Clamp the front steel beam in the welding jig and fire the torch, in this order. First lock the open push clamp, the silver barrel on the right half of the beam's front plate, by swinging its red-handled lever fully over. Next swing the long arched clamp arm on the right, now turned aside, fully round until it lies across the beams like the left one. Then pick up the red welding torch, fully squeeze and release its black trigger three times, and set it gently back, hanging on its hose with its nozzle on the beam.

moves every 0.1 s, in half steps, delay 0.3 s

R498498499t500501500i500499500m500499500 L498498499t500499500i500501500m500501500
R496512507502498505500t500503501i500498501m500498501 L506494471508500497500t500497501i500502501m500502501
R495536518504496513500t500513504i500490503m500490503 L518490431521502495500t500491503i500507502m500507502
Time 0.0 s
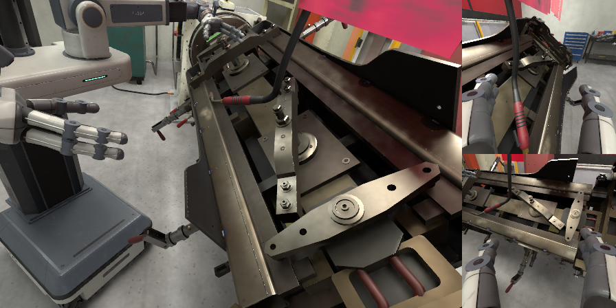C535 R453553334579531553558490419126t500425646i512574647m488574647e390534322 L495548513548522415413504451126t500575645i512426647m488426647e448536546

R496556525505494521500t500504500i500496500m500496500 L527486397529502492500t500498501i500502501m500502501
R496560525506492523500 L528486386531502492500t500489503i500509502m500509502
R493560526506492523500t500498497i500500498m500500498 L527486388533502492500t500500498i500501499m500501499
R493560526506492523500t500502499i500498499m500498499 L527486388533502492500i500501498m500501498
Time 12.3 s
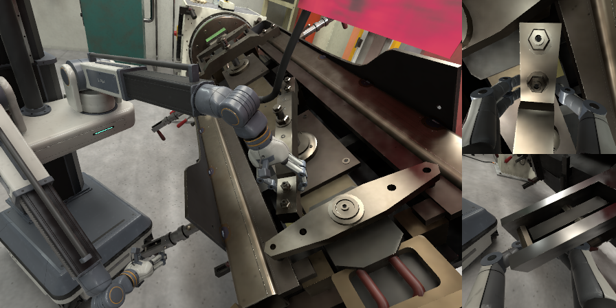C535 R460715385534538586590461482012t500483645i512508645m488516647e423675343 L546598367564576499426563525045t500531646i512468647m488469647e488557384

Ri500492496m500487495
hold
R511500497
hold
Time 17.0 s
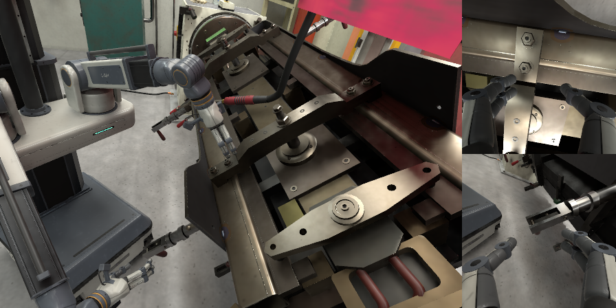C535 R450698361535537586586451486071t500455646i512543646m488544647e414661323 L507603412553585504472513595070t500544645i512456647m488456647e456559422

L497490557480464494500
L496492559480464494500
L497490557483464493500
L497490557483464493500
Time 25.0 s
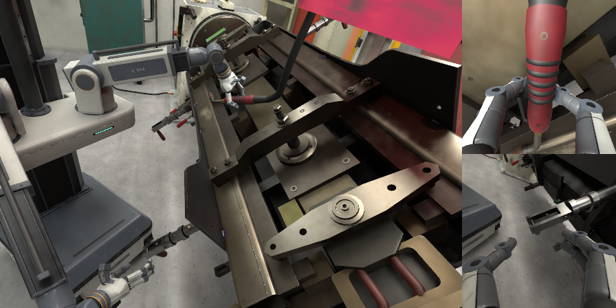C535 R450698361535537586586451486071t500455646i512543646m488544647e414661323 L520611512553582523465545418028t500523645i512487646m488469646e464568493

hold
L497494501
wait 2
L497494501
hold
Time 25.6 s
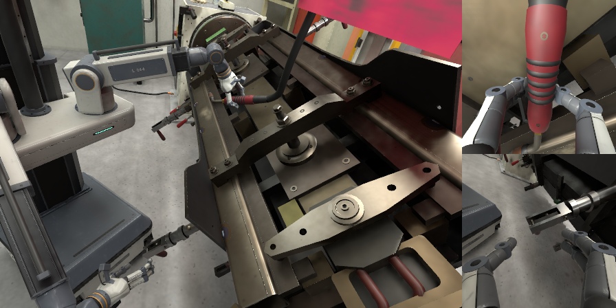C535 R450698361535537586586451486071t500455646i512543646m488544647e414661323 L520611512553582523465545418027t500523645i512487646m488470646e464568493

hold
L497484501501500503500
L497472501502498505500
L498456499504496509500
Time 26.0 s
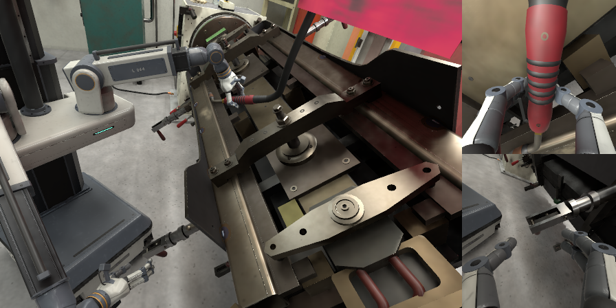C535 R450698361535537586586451486071t500455646i512543646m488544647e414661323 L520611512553582523465545418028t500524645i512488646m488470646e464567493

L499444497506494510500
L499432497507494513500
L496434498507494513500
L496454498
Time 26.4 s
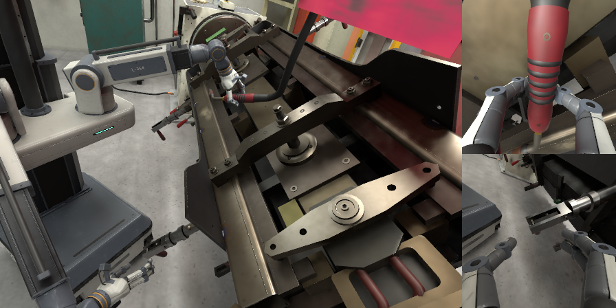C535 R450698361535537586586451486071t500455646i512543646m488544647e414661323 L520609513550583524464545418028t500524645i512488646m488470646e466564493

L496478498501498503500
hold
hold
hold
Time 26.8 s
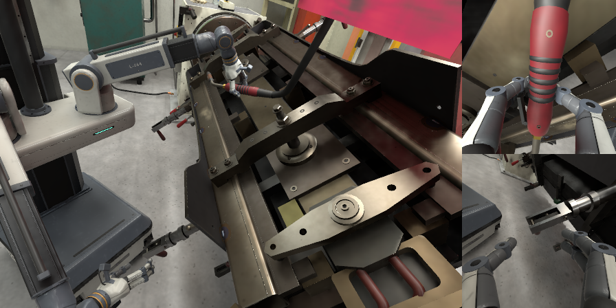C535 R450698361535537586586451486071t500455646i512543646m488544647e414661323 L520597512542586530463546419028t500524645i512488646m488471646e471554490

hold
L498494499
hold
L498494499
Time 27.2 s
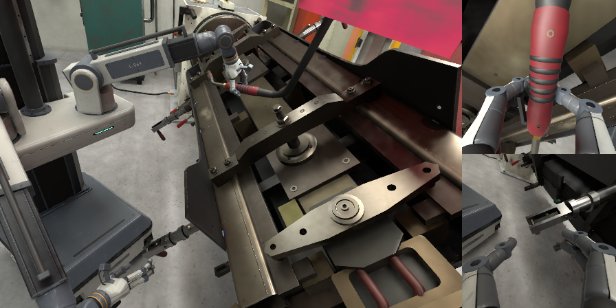C535 R450698361535537586586451486071t500455646i512543646m488544647e414661323 L520597512541586530464546419028t500525645i512488646m488471646e471554490

hold
hold
Lt500484494i500511496m500508498
Lt500474489i500518492m500516496
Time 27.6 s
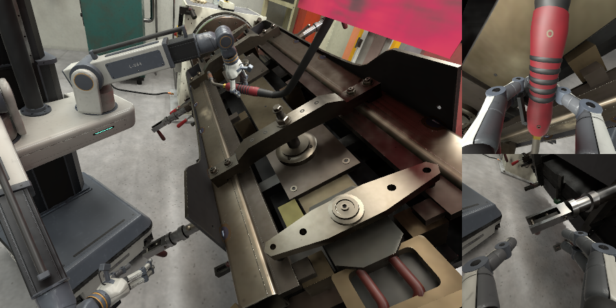C535 R450698361535537586586451486071t500455646i512543646m488544647e414661323 L520597512541586530464546419028t500525645i512488646m488471646e471554490

Lt500471487i500520491m500518495
Lt500473488i500522490m500516496
Lt500478490i500525488
Li500527487
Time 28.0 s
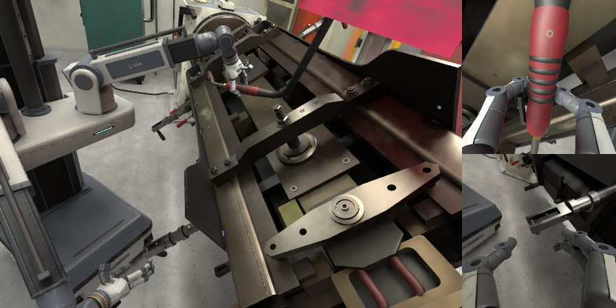C535 R450698361535537586586451486071t500455646i512543646m488544647e414661323 L520597512541586530464546419023t500522644i512488646m488474645e471554490

Lm500509498
Lt500480491
hold
Lt500485494i500517492m500504499
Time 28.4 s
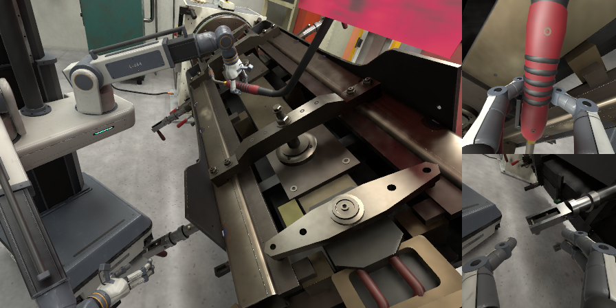C535 R450698361535537586586451486071t500455646i512543646m488544647e414661323 L520597512541586530464546419011t500514642i512490646m488482643e471554490

Lt500490497i500512495m500499501
Lt500494499i500509497m500496502
Lt500496499i500508497m500496501
Lt500496499i500507497
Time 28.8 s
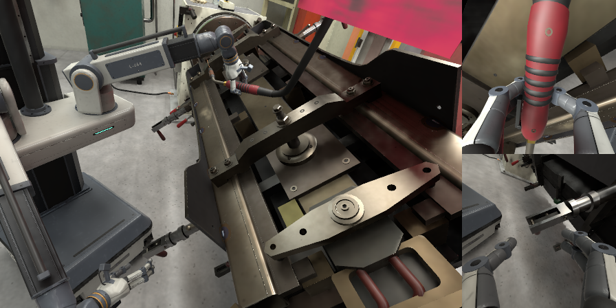C535 R450698361535537586586451486071t500455646i512543646m488544647e414661323 L520597512541586530464546419011t500515643i512491646m488482644e471554490

Lt500496499i500506498m500500499
Lt500496499i500505498m500501500
Lt500496499i500504498m500500501
Lt500496499m500499501
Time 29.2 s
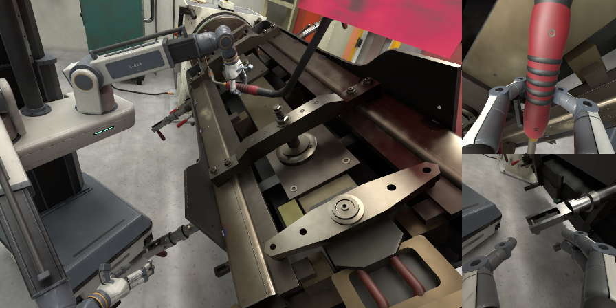C535 R450698361535537586586451486071t500455646i512543646m488544647e414661323 L520597512541586530464546419019t500519645i512491647m488475646e471554490

Lt500496499
Lt500496499
Li500503499
hold
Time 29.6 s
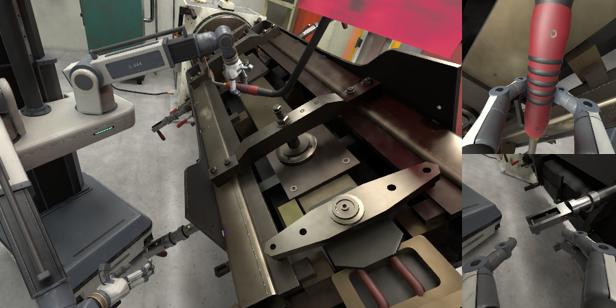C535 R450698361535537586586451486071t500455646i512543646m488544647e414661323 L520597512541586530464546419021t500521646i512491647m488474647e471554490

Lm500499500
Lt500493498i500506497m500501500
Lt500484494i500513494m500509498
Lt500475489i500520490m500517495
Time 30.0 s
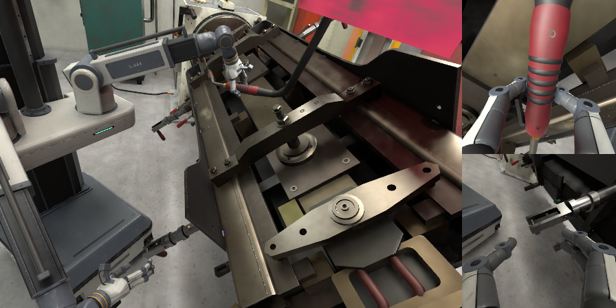C535 R450698361535537586586451486071t500455646i512543646m488544647e414661323 L520597512541586530464546419023t500522646i512490647m488473647e471554490

Lt500471486i500523488m500519494
Lt500472486i500525487
Lt500476488i500527485m500510497
Lt500477489i500528485
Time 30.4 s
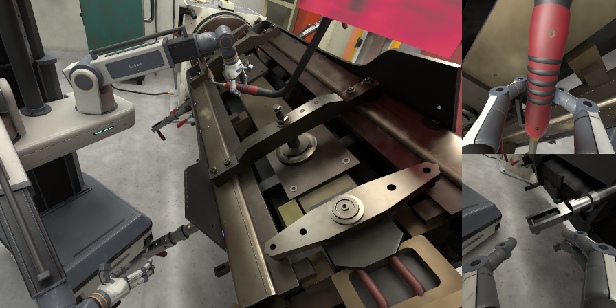C535 R450698361535537586586451486071t500455646i512543646m488544647e414661323 L520597512541586530464546419018t500519645i512491647m488478646e471554490

hold
Lt500483493i500520491m500505499
Lt500488496i500515494m500500501
Lt500492498i500512495m500498501
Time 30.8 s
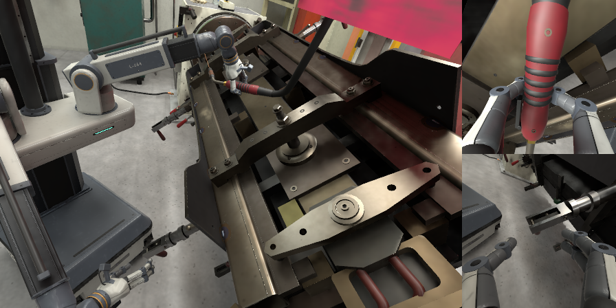C535 R450698361535537586586451486071t500455646i512543646m488544647e414661323 L520597512541586530464546419010t500514643i512492646m488483644e471554490

Lt500494498i500511495m500497501
Lt500494499i500510496
Lt500495498i500509496m500500501
Lt500495499i500508497m500501500
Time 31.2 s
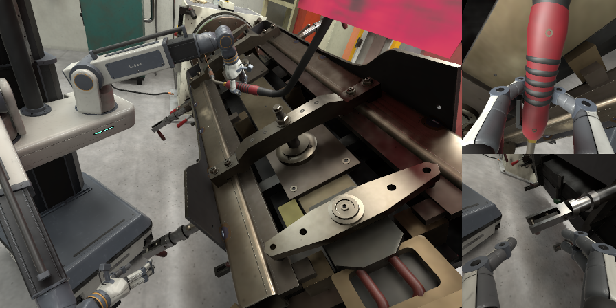C535 R450698361535537586586451486071t500455646i512543646m488544647e414661323 L520597512541586530464546419013t500516644i512491647m488480645e471554490

Li500507497m500501500
Lt500494498
Lt500494498i500506497m500501500
Lm500500499
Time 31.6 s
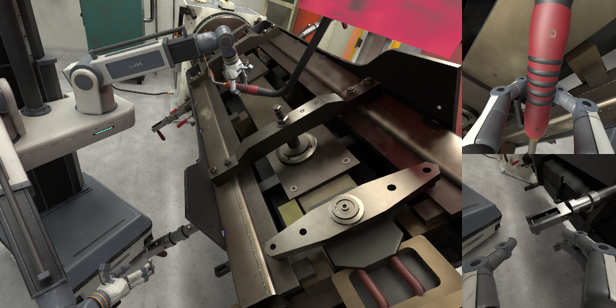C535 R450698361535537586586451486071t500455646i512543646m488544647e414661323 L520597512541586530464546419019t500520646i512492647m488475647e471554490

Lt500491497i500508496m500502499
Lt500483493i500514493m500509497
Lt500474488i500521489m500516496
Lt500471485i500524486m500518494
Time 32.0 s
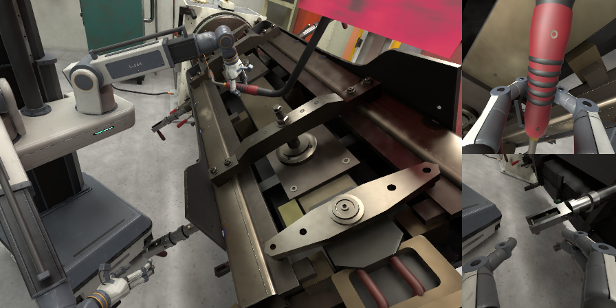C535 R450698361535537586586451486071t500455646i512543646m488544647e414661323 L520597512541586530464546419020t500521646i512492647m488475647e471554490

Lt500474487i500525486m500514496
Li500527485m500509498
Lt500478489
Li500527485
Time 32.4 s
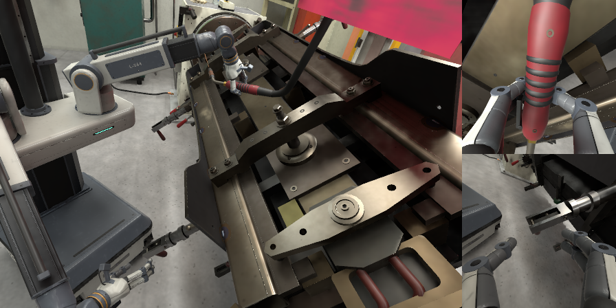C535 R450698361535537586586451486071t500455646i512543646m488544647e414661323 L520597512541586530464546419009t500514643i512492646m488483644e471554490

hold
hold
hold
Lt500480491i500522489m500508498
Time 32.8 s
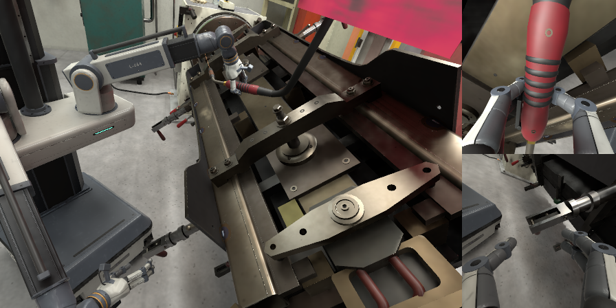C535 R450698361535537586586451486071t500455646i512543646m488544647e414661323 L520597512541586530464546419009t500514643i512493646m488483644e471554490

Lt500486495i500518492m500503500
Lt500491498i500514494m500499501
Lt500493498i500513494m500497501
Lt500494498i500511495m500497500
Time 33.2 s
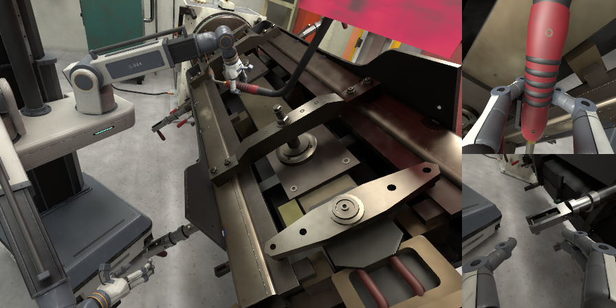C535 R450698361535537586586451486071t500455646i512543646m488544647e414661323 L520597512541586530464546419009t500514643i512493646m488483645e471554490

Lt500494498i500510495m500499500
Lt500495499i500509496
Li500507497
Lt500494498m500501500
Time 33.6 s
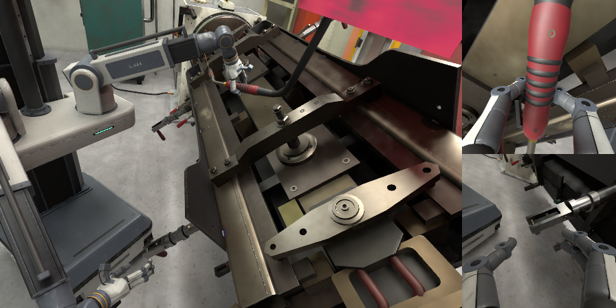C535 R450698361535537586586451486071t500455646i512543646m488544647e414661323 L520597512541586530464546419016t500518645i512493647m488477646e471554490

Lt500494498i500506497
hold
Lt500495498m500501500
Li500505498m500500501
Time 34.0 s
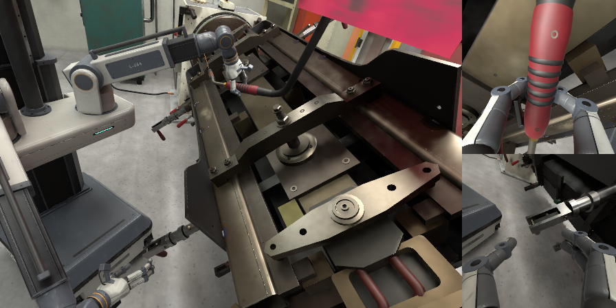C535 R450698361535537586586451486071t500455646i512543646m488544647e414661323 L520597512541586530464546419018t500520646i512493647m488476646e471554490

L496504500497502496500m500500501
L496526498495504493500m500501500
L496542498494504490500t500495499m500501499
L499546497495504488500
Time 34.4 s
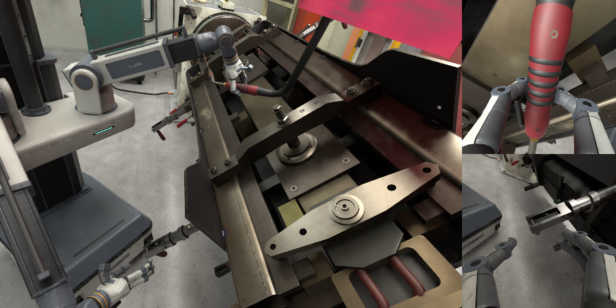C535 R450698361535537586586451486071t500455646i512543646m488544647e414661323 L520597512541586530464546419019t500520646i512493647m488475647e471554490

L499538497495504488500
L496532498496504491500
L496522498497504494500
L496514498498504495500
